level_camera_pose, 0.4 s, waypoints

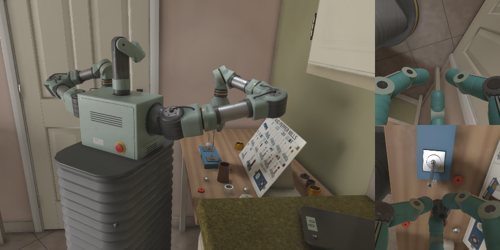R 158 405 1153, 0 100 0, 94 0 -34, 18, tips 0 -15 145, 16 6 146, -16 8 146. L -407 420 1371, 0 100 0, -89 0 45, 23, tips 0 20 147, 17 -10 147, -17 -10 147. Base. Camera 605, 1 33 95, 100 -4 0
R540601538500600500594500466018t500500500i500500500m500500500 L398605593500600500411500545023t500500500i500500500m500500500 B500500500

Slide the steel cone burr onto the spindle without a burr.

R537600542500600500594500466003i493500498m507498497 L398605593500600500411500545024t500501500i500500501
